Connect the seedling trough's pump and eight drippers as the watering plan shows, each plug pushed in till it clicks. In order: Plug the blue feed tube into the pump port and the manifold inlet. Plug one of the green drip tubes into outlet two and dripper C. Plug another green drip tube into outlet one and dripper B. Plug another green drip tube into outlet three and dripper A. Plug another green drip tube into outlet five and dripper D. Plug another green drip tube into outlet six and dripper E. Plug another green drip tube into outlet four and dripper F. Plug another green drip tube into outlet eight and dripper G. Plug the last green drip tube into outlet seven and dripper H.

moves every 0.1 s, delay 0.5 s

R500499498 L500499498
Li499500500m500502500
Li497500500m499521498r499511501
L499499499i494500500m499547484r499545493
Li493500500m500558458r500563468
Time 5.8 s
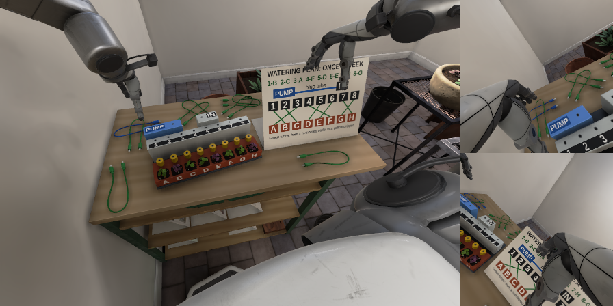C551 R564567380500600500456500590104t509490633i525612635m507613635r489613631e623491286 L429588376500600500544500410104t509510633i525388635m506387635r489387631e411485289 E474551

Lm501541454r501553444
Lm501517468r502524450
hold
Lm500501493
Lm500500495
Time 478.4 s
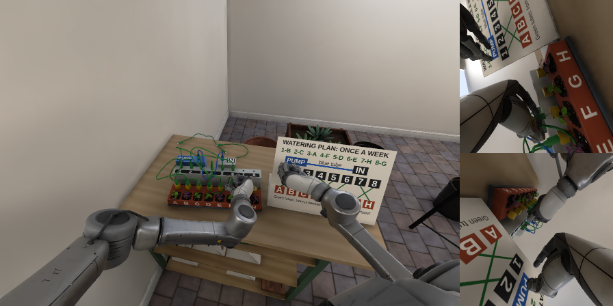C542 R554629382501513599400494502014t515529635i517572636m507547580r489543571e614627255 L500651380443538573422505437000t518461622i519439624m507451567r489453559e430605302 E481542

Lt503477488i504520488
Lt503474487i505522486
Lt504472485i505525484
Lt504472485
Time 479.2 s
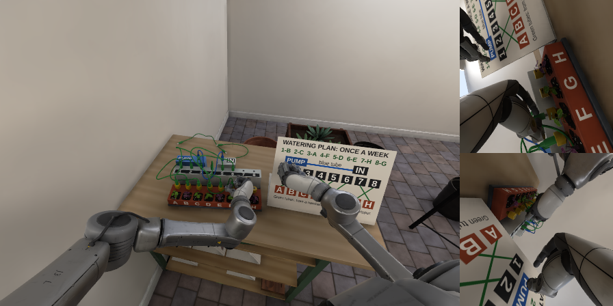C542 R554629382501513599400494502014t515529635i517572636m507547580r489543571e614627255 L500652380443538573422505437000t518461621i520439623m507451568r489453560e430605301 E481542

L499507500t504472485
L499508499t504472485
L499508500t504472485
L499505500t504472485
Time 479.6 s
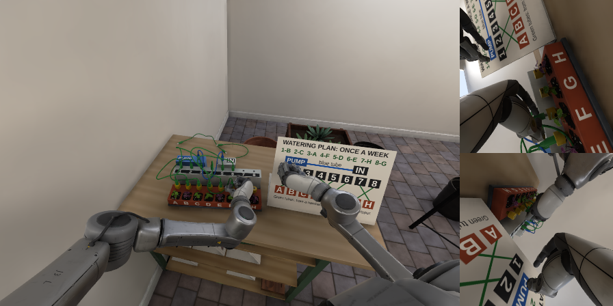C542 R554629382501513599400494502014t515529635i517572636m507547580r489543571e614627255 L500653380443538573422505437000t518461622i519439623m507451568r489453560e430606301 E481542

Lt504472485
Lt504472485
Lt504472485
Lt502482492i503516491
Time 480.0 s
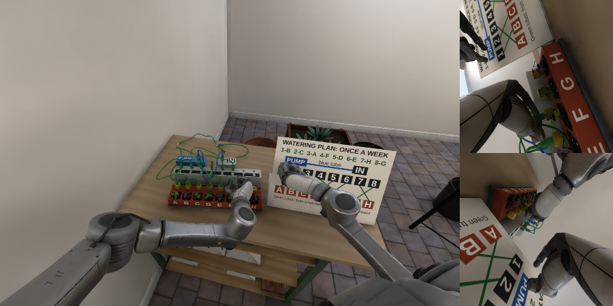C542 R554629382501513599400494502014t515529635i517572636m507547580r489543571e614627256 L500654380443538573422505437000t518461622i519439623m507451568r489453560e431606301 E481542

L499503500t500497499i500503499
L499502500t500501500i499500500
L498501500i499499500
L498499500t500501500i500499500
L498498499i500498500
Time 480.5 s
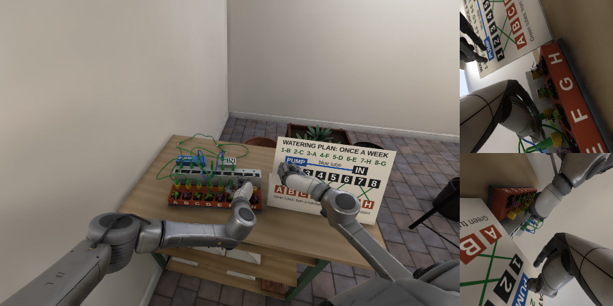C542 R554629382501513599400494502014t515529635i517572636m507547580r489543571e614627256 L500654380443538573422505437000t518461622i519439623m507451568r489453560e431606301 E481542

Lt499504500i499495500
Lt498508500i498490500m500501505r500502504
R499497499 L501496496m500501506r500503507e502496503
R499494499 L506490489t499503500i499496500m500500506r500503507
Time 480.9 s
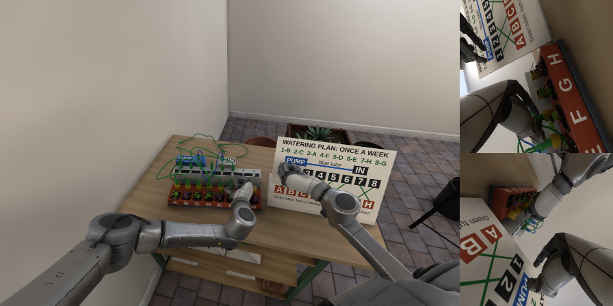C542 R554629382501513599400494502014t515529635i517572636m507547580r489543571e614627255 L500655380443538573422505437001t518462622i519438623m507451568r489453560e431606301 E481542

R500488498 L512483481499500500500m499500506r500501506
R500481498 L518477472498500500500i500501500m499500506r500501504
R500474498 L522474466496499501500m500501505r500500503
R499466499 L524474462494498501500m500500502e516500502
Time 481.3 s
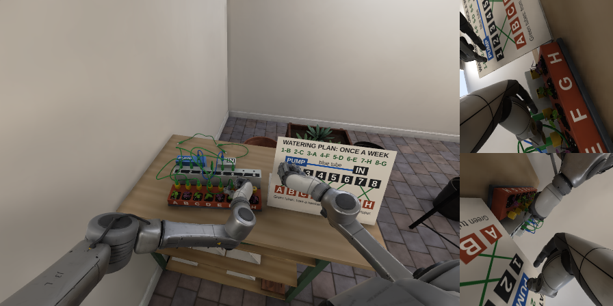C542 R554629382501513599400494502014t515529635i517572636m507547580r489543571e614627255 L500655380443538573422505437010t517468622i518431623m507452570r489454562e431606301 E481542

R499461499 L523477463492497500500m500500501r500500501e521500502
R499461499 L521482466492496500500m500500501
R499464499 L516486472494496501500
R498470498 L509487480497497501500
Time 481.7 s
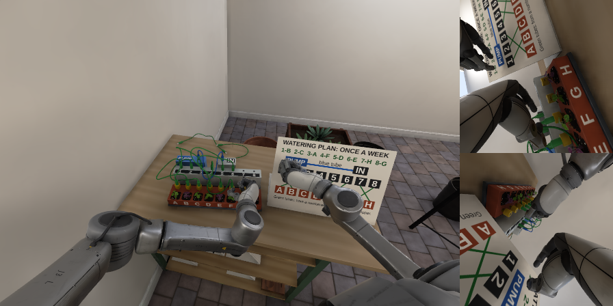C542 R554623382501513599400494502014t515529635i517572636m507547580r489543571e619622257 L506647371444540573422504437013t516470622i518429623m506453578r489457570e431606301 E481542

R498477498e510472512 L504489488
R498488499e504488506 L501493494
Re500500501 L500497498500499500500
hold
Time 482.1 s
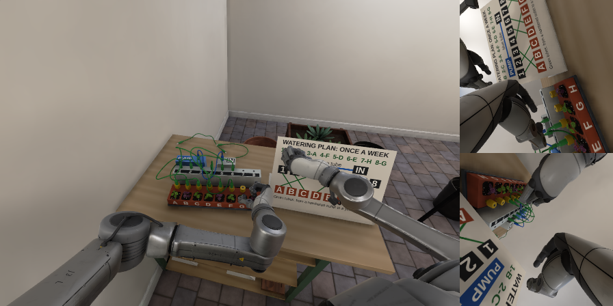C542 R554608382501513599400494502014t515529635i517572636m507547580r489543571e636600269 L515639357441547566424497435012t516470622i518429623m507453580r489457571e437606301 E481542

hold
Rt500499500i500501500
Rt499493501i499509502
Rt497480502i499523502
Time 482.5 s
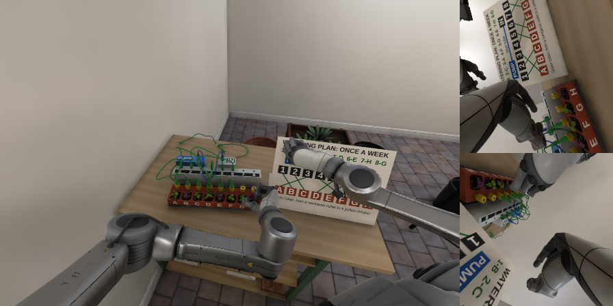C542 R554601382501513599400494502014t515529635i517572636m507547580r489543571e642586275 L517636353440548564426495433012t516470622i518429623m507453580r489457571e441607301 E481542

Rt495468500i500531500
Rt495469497i500529496
Rt497480496
hold
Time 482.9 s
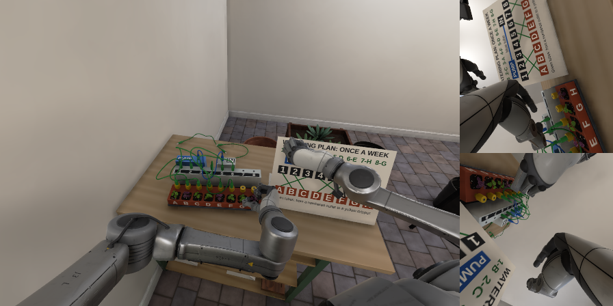C542 R554601382501513599400494502015t515529635i517573636m507547580r489543571e641587275 L516636353439548563426495433012t516470622i518429623m507453580r489457571e442607301 E481542

hold
hold
hold
hold
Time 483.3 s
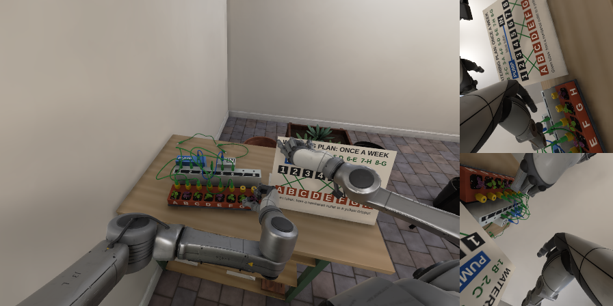C542 R554601382501513599400494502065t510496634i516607635m507547580r489543571e641587274 L516636353439548563426495433012t516470622i518429623m507453580r489457571e442607301 E481542

Lt500501502i500498503
Lt498509509i498487510
Lt495524513i498472512
Lt494533509i499466506
Lt495529502i501478501
Li501487498
Lt499508498
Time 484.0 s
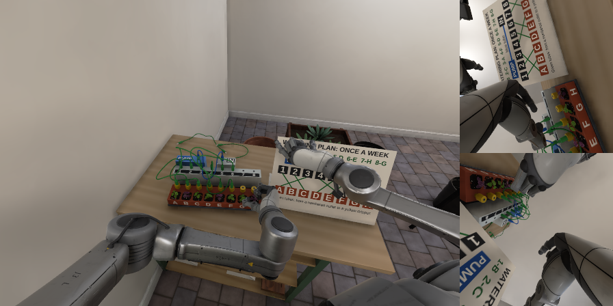C542 R554601382501513599400494502073t509490633i516612634m507547580r489543571e641587274 L516636353439548563426495433014t516470623i518427626m507453580r489457571e442607301 E481542

hold
hold
Lt500501500
B500500501
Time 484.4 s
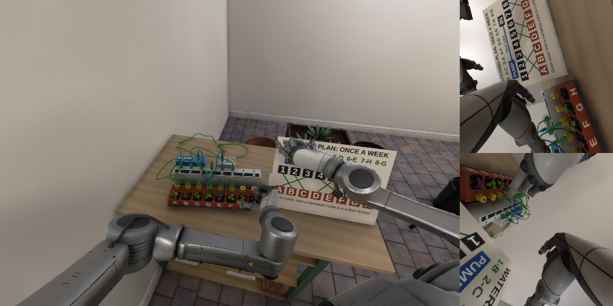C542 R554601382501513599400494502073t509490633i516612634m507547580r489543571e641587274 L516636353439548563426495433066t510505634i516392635m507453580r489457571e442607301 E481542

B502502508
B506505521
B510510537
B514514551
B517517562
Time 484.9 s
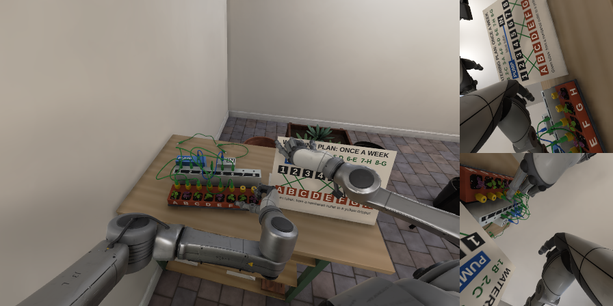C542 R554601382501513599400494502073t509490633i516612634m507547580r489543571e641587274 L516636353439548563426495433073t509510633i516388634m507453580r489457571e442607301 E481542

B518518570
B519520575
B519520576
B519519573
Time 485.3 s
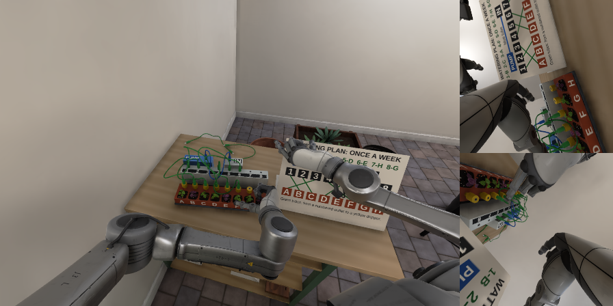C542 R553601382501513599400494502073t509490633i516612634m507547580r489543571e640587276 L516636353439547563426495433073t509510633i516388634m507453580r489457571e440607301 E481542

B517517566
B515515555
B511511542
B507507527
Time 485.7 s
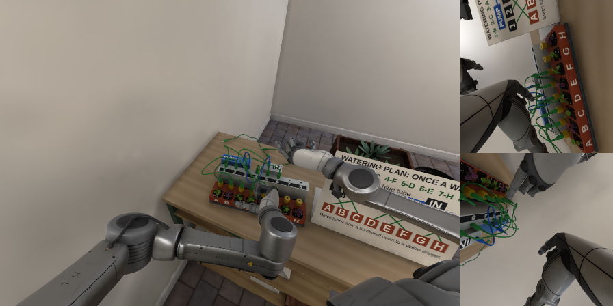C542 R554601382501513599400494502073t509490633i516612634m507547580r489543571e641586274 L516636353439548563426495433073t509510633i516388634m507453580r489457571e441607300 E481542

hold
hold
hold
hold
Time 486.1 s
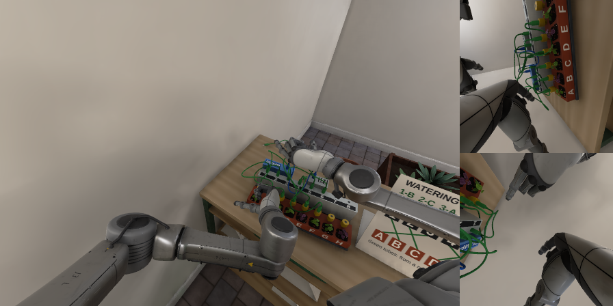C542 R554601382501513599400494502073t509490633i516612634m507547580r489543571e642587274 L517636353439548563426495433073t509510633i516388634m507453580r489457571e442607300 E481542

hold
hold
hold
hold
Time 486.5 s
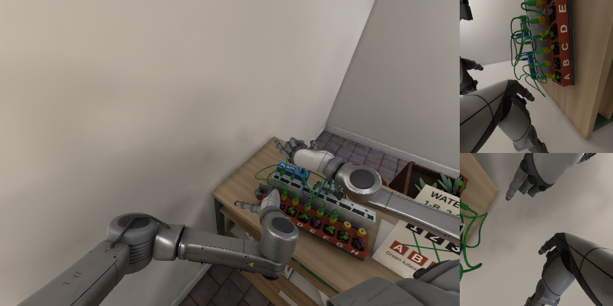C542 R554601382501513599400494502073t509490633i516612634m507547580r489543571e642587274 L517636353439548563426495433073t509510633i516388634m507453580r489457571e442607301 E481542

hold
hold
hold
hold
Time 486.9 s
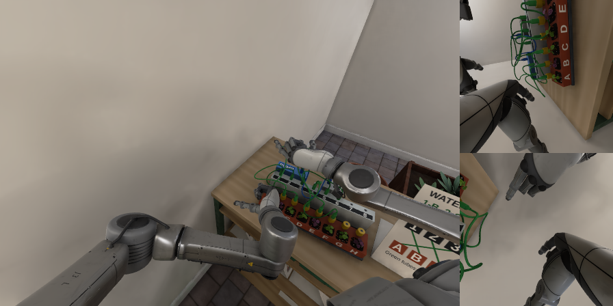C542 R554601382501513599400494502073t509490633i516612634m507547580r489543571e641587274 L516636353439548563426495433073t509510633i516388634m507453580r489457571e442607301 E481542

hold
hold
hold
hold
hold
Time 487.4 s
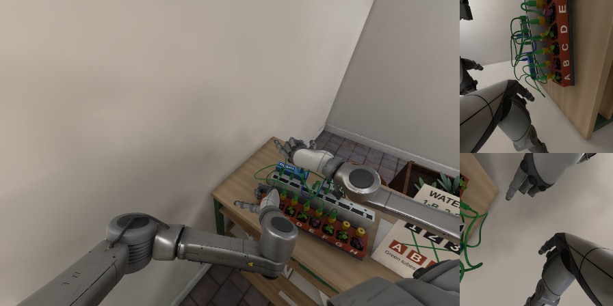C542 R554601382501513599400494502073t509490633i516612634m507547580r489543571e641587274 L516636353439548563426495433073t509510633i516388634m507453580r489457571e442607301 E481542

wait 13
R501495504496504505500t501505501i501494502
R504492510491508510500t501508501i500490502
R506493514489511512500t501511501i500487501
R508496514488511512500t502510500i500488500
R509498514488511512500t502510499i500490496
R510499514488511512500t502510495i500490493
R511500514488511512500t502510492i500491490
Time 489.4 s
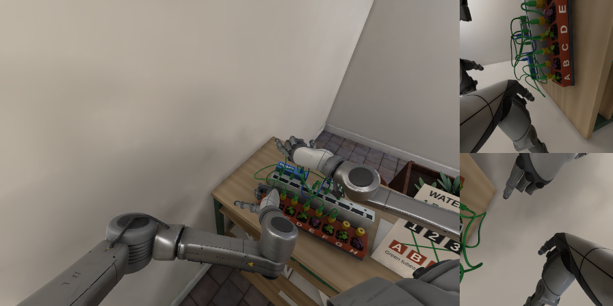C542 R554600383504517598401490506069t509493633i516608635m507547580r489543571e642585276 L516636353439548563426495433073t509510633i516388634m507453580r489457571e442607301 E481542

R512500514488511512500t502510490i500491492
R513501514488511512500t502510493i501491495 L499499499
R513502514488510512500t502510496i501490498
R514502514488510512500i501494500
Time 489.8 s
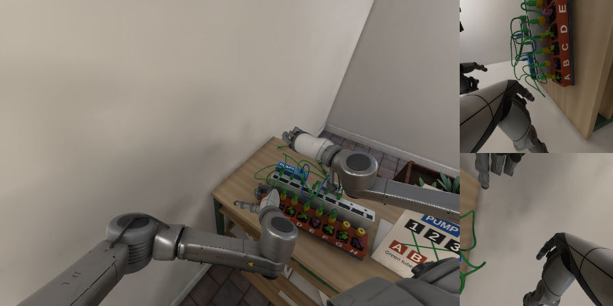C542 R558600390514535593406475523047t511507633i516592633m507547580r489543571e643575284 L516636353439548563426495433073t509510633i516388634m507453580r489457571e442607301 E481542

R516503514488511512500t501505500i501495500
R517504514488511512500t501503500i501496500e498487510
R517505514488511511500t500504500i500496500e498487510
R518505513488510511500t501504500e498487509
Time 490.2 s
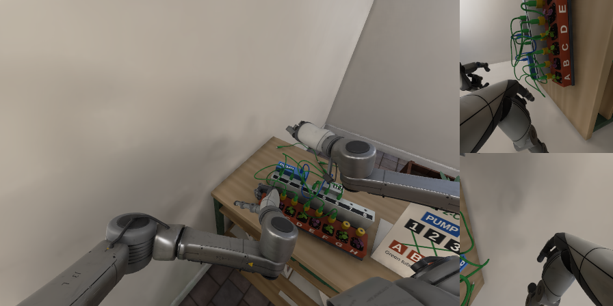C542 R564602396519554582416466542027t515520623i517579624m507547580r489543571e642570289 L516636353439548563426495433073t509510633i516388634m507453580r489457571e442607301 E481542

R520507513488510512500t500502499i500498499e498488508
R521508513488511512500t501509498i502490497m500500498r500500498
R522509513488511511500t500501500i500499500m500500501r499500500
R523510512488511511500t500505499i500496498m500500499r500500499
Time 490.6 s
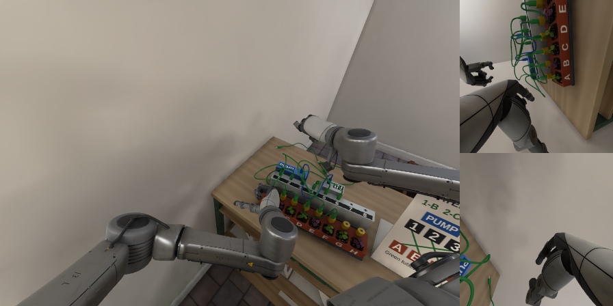C542 R571605402520571568430461560017t516526622i518572624m507547580r489543571e642565293 L516636353439548563426495433073t509510633i516388634m507453580r489457571e442607301 E481542

R525512512489511512500t500497501i499505501m500500501r500500501
R527514512489511512500
R528515512489511511500i499504502
R529517512489512511500
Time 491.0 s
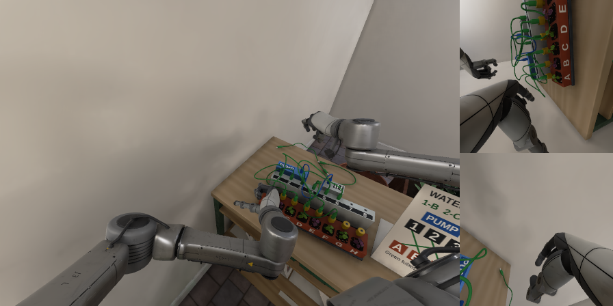C542 R579609407515584551447463577007t517533621i519566622m507547579r489543570e641559296 L516636353439548563426495433073t509510633i516388634m507453580r489457571e442607301 E481542

R530520512489512512500
R532524512490512512500
R533526512491513512500
R534529512492514512500
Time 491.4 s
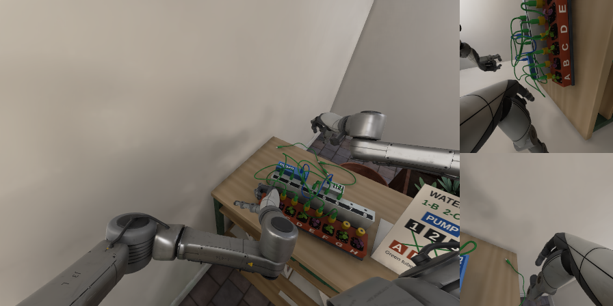C542 R590616412506594534466470589011t517531622i518570623m507547580r489543571e640556298 L516636353439548563426495433073t509510633i516388634m507453580r489457571e442607301 E481542

R535532512493514512500
R534537512494514512500
R533539513495514512500
R530542513497514511500
